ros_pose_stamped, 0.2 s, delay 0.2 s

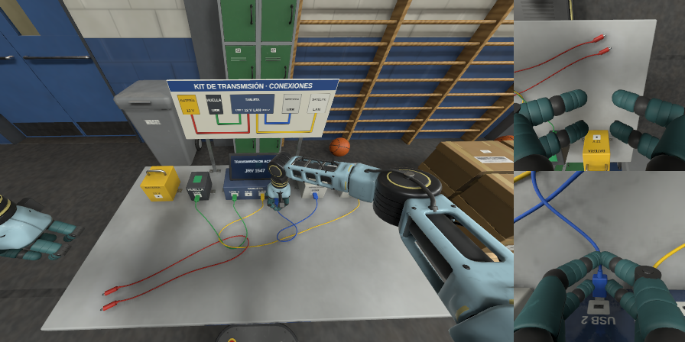R 541 -88 49, 2 -3 -100, -2 100 -3, 0, tips 19 -3 131, 19 6 132, -19 14 131, -19 -13 131. L 286 429 254, 0 0 -100, 0 100 0, 22, tips 19 19 109, 19 -19 109, -19 -19 109, -19 19 109. Base. Camera 135 1 638, 71 -1 -70, -1 -100 0
right_pose: {position: {x: 0.5413, y: -0.0880, z: 0.0486}, orientation: {x: -0.008, y: 1.000, z: -0.015, w: 0.008}}
right_gripper: {position: 0.0000}
right_thumb: {thumb_x: 0.0190, thumb_y: -0.0026, thumb_z: 0.1312}
right_index: {index_x: 0.0186, index_y: 0.0064, index_z: 0.1318}
right_middle: {middle_x: -0.0186, middle_y: 0.0140, middle_z: 0.1307}
right_ring: {ring_x: -0.0186, ring_y: -0.0132, ring_z: 0.1309}
left_pose: {position: {x: 0.2858, y: 0.4293, z: 0.2540}, orientation: {x: 0.001, y: 1.000, z: 0.001, w: 0.001}}
left_gripper: {position: 0.0215}
left_thumb: {thumb_x: 0.0186, thumb_y: 0.0190, thumb_z: 0.1091}
left_index: {index_x: 0.0186, index_y: -0.0187, index_z: 0.1087}
left_middle: {middle_x: -0.0186, middle_y: -0.0189, middle_z: 0.1087}
left_ring: {ring_x: -0.0186, ring_y: 0.0187, ring_z: 0.1087}
base: {forward: 0.0000, left: 0.0000, turn_left: 0.000}

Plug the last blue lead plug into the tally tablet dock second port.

right_pose: {position: {x: 0.5480, y: -0.0899, z: 0.0487}, orientation: {x: -0.007, y: 1.000, z: -0.015, w: 0.008}}
right_thumb: {thumb_x: 0.0188, thumb_y: 0.0252, thumb_z: 0.1111}
right_index: {index_x: 0.0186, index_y: -0.0342, index_z: 0.0991}
right_middle: {middle_x: -0.0186, middle_y: -0.0252, middle_z: 0.1038}
right_ring: {ring_x: -0.0186, ring_y: 0.0261, ring_z: 0.1031}
left_pose: {position: {x: 0.2859, y: 0.4293, z: 0.2539}, orientation: {x: 0.001, y: 1.000, z: 0.002, w: 0.001}}
left_gripper: {position: 0.0219}
left_thumb: {thumb_x: 0.0186, thumb_y: 0.0189, thumb_z: 0.1086}
left_index: {index_x: 0.0186, index_y: -0.0197, index_z: 0.1090}
left_middle: {middle_x: -0.0186, middle_y: -0.0196, middle_z: 0.1090}
left_ring: {ring_x: -0.0186, ring_y: 0.0197, ring_z: 0.1090}
base: {forward: 0.0002, left: 0.0000, turn_left: 0.000}
